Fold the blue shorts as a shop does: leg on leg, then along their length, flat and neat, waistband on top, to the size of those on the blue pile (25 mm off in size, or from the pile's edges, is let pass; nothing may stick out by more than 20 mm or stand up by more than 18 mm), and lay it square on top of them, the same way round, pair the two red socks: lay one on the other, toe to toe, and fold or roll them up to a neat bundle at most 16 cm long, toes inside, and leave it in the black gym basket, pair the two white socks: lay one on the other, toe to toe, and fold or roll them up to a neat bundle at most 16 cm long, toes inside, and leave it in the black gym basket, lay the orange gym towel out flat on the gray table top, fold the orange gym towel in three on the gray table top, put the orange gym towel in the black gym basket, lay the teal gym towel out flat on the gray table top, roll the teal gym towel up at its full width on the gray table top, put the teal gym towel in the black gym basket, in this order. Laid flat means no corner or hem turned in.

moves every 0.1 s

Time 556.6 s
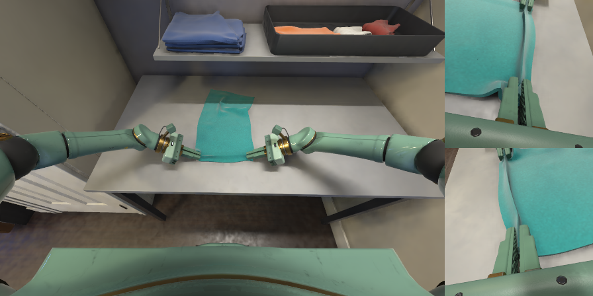C556 R524640327415552502502499600005e606567282 L476639329585552497497500400005e393567285 E500556

R501493501500500502500 L499494500501499498500
R501484502499501506500 L498485500500499494500
R501480501498501508500 L499480500498499492500
R501481500496501509500 L500480499496498491500
R501482500494502509500 L499482500494497491500
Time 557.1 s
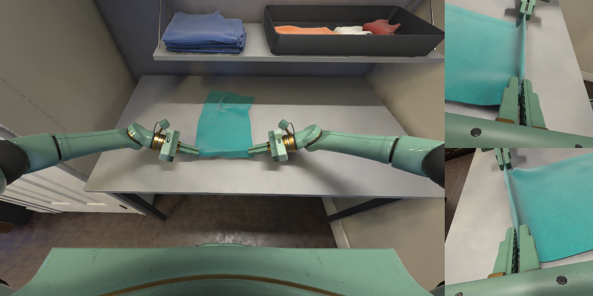C556 R524631328409542502504505600005e609567279 L475630329591541498500496400005e390567282 E500556

R500483500492503510500 L499483500492497491500
R500483500491503511500 L500483500490497490500
R501484500490504511500 L500484501489497490500
R501486500488504510500 L499486501488496491500
R501488501487503509500 L499488500487496492500
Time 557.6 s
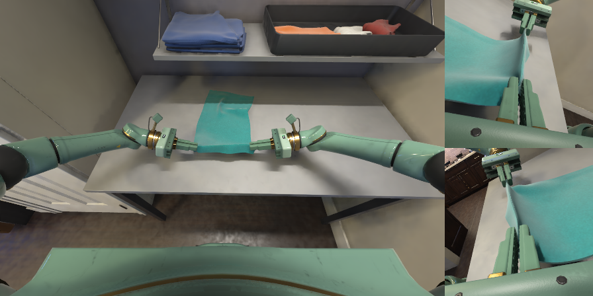C556 R524623328403524502508525596004e610569277 L475622329597524498504475403005e389569280 E500556

R501489500486503507500 L499489500485497494500
R501490499484503504500 L499490500484498496500
R501491499483502503500e501492503 L499491499483498497500
R501492500484502504500 L499492499483497498500
R501492500484502504500 L499493500484498498500e500494503
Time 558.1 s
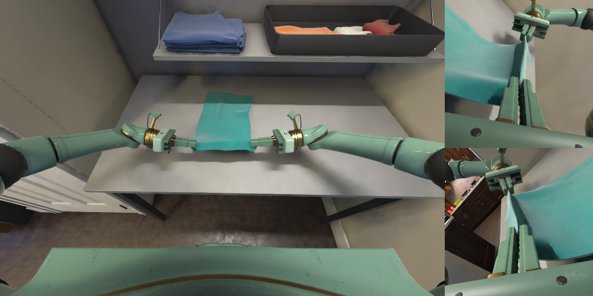C556 R524618328401516501509554584004e610568278 L475617329599517496506446416005e389568280 E500556

R501493500484502503500 L499493500484498497500e501495504
R501494500484502503500 L499494500484498498500
R501494500485502503500 L499494499485498498500
R501495499487502503500 L499495499486498498500
R501496499487502503500 L499496500487498498500
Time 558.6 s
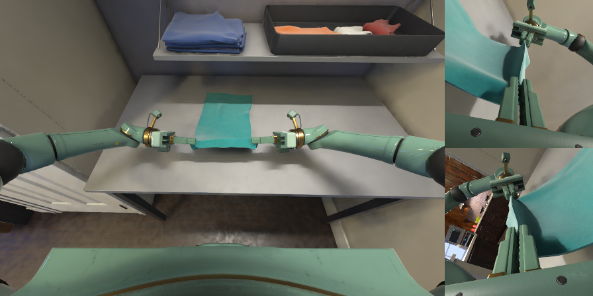C556 R524615328401511500508576565004e610567278 L475614329599511496506425435005e389567281 E500556

R501498499488502502500 L499497500488498498500
R501498500489502502500 L499498499489499499500
R501498500490502502500 L499499499491499499500
R501499499492501501500 L499499500492499499500
R501500499496500501500
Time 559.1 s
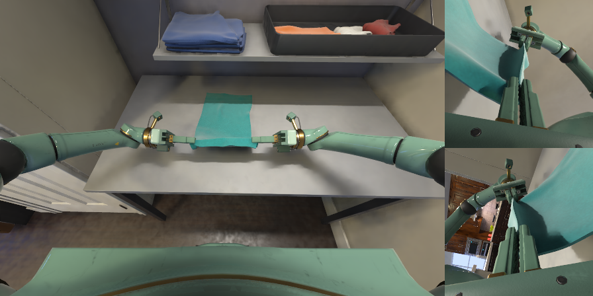C556 R524614328400508501507586550004e610567278 L475614329600508497505414449005e389567281 E500556

hold
L500500499500500500500
hold
R501499499499501500500 L499499499499500500500
R500499499492502500500 L500498499492499500500
R500498499486502500500 L501497498485498499500
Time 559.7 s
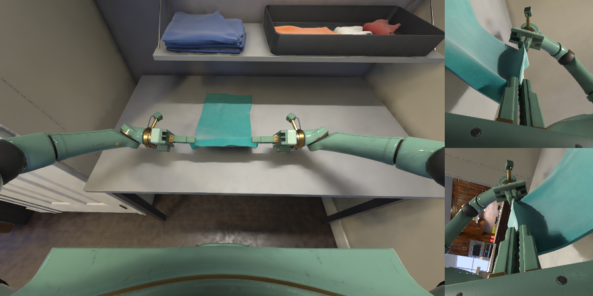C556 R524614328400507502507589545004e610567278 L475613329600508497506411455005e389566281 E500556

R500498500483502500500e500493503 L501498499482498500500
R500499499482502501500 L500499499482499500500
R500499499482501501500 L500500499482499500500
R500500499482501500500 L500500499482499501500
R500500500482501500500 L500499500482499501500e501493505
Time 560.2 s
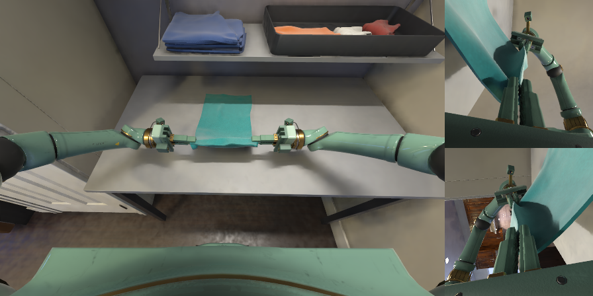C556 R524614328400507503508599512004e610564280 L476613329600507498507401488005e389565282 E500556

R500500500482501501500 L500499500482499501500
R501500499481501501500 L500500499481499500500
R500499499481502501500 L500500499481499500500
R500499499482501500500e498493505 L499500499482499501500
R500499500482501500500 L499499500482499501500
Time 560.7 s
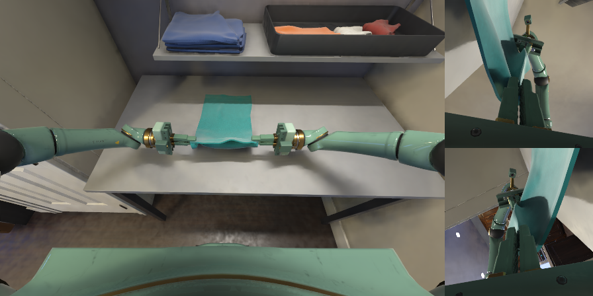C556 R524614328400507503506597477004e609562281 L476613329600507497508403523005e390562284 E500556

R500499500482501500500 L500499500482499500500
R500500499482501501500 L500500499482499500500
R501500499482501501500 L500499499482498501500
R501500500482502500500 L500499500482499501500e502493505
R500499500482502500500 L499499500481499500500
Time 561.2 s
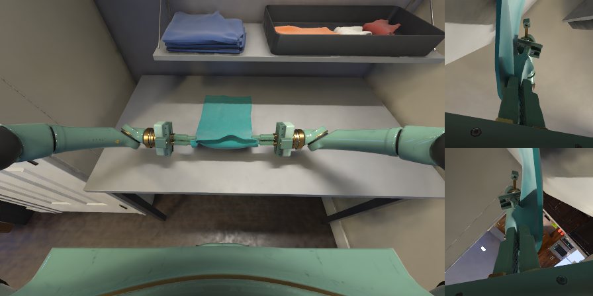C556 R524614328400507503505583444004e608560283 L476613329600507498507417555005e391560286 E500556

R500500499482501501500 L499500499482499500500
R500499499481501501500e496494505 L500500499482499501500
R500500499481501500500 L500500499482499501500
R500499499482501500500 L500499500482499501500
R500499500482501501500 L499500500481499501500
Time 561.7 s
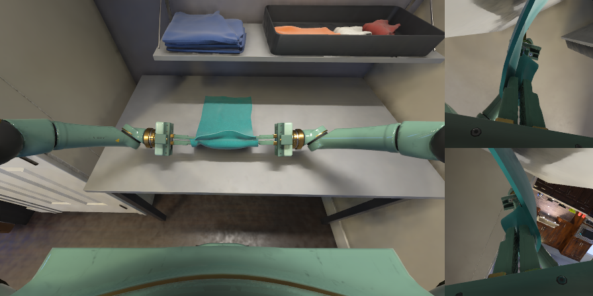C556 R524614328400508503502558419004e607557285 L476613329600507497507441581005e392558288 E500556

R501500500482501501500e500500500 L500499500481499500500
R501500500482501500500 L500499499482499500500e499501499
R501500499482501500500 L500499499482499501500
R500499499482501501500 L499500499482499501500
R500499500482502501500e501502498 L500500500482499500500e499501499
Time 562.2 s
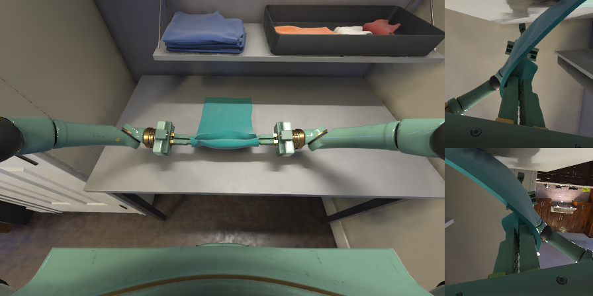C556 R524614328400507502500527404004e606556286 L476613329600507497505473596005e393557288 E500556

R500500499482501500500 L500499500482498500500
R500499499482501501500 L499499499482498501500
R500499500482501501500e500501499 L499499499482499501500e499501499
R500500499481501500500 L500499500482499500500
R501499499483502500500 L500500500483499500500
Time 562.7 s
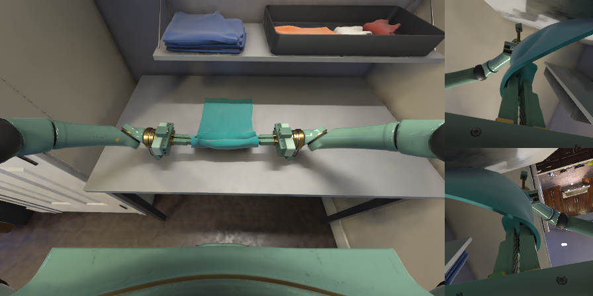C556 R524614328400507502497491400004e606557286 L476613329600507497502508600005e392558288 E500556

R501499500490501501500 L500500499489500500500
hold
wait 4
L499499500
hold
L499499499
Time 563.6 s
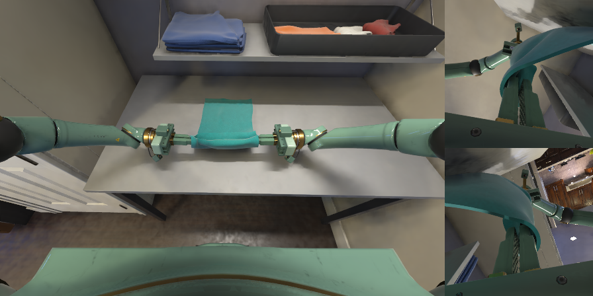C556 R524614328400507502497483402004e606557286 L476613329600507497502517598005e393557288 E500556

hold
hold
R500499499496500500500 L499500500497499500500
R500499499493500500500 L499500500493499500500
R500500500492501500500e501501498 L500499500491499500500e498502498
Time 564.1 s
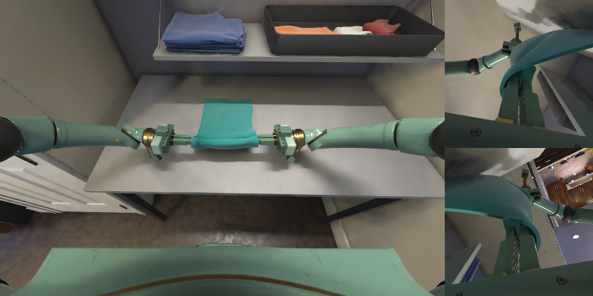C556 R524614328400507502497478403004e606556286 L475613329600507497501522598005e393557288 E500556

R500500500491501500500 L500499500491500501500
R501499499490501500500e503503497 L500500499491500501500
R501499500490501500500 L500500499490499500500
R501499500490501500500 L500499500489499500500
R500499499489500501500 L499499500489499500500e499502499
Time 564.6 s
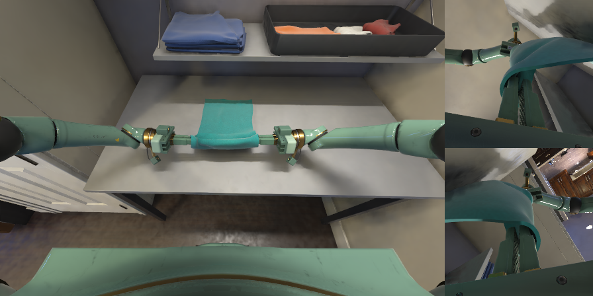C556 R524614328400507503495460408004e607557286 L476613329600507497500540592005e393557288 E500556

R500500499488500501500 L499499500488499500500
R500499500487501500500e501503498 L500500499487499500500e499502498
R500499500487501500500 L500500499487499501500
R501499499487501501500 L500500499487499501500
R500500499486501501500 L500499500486499500500
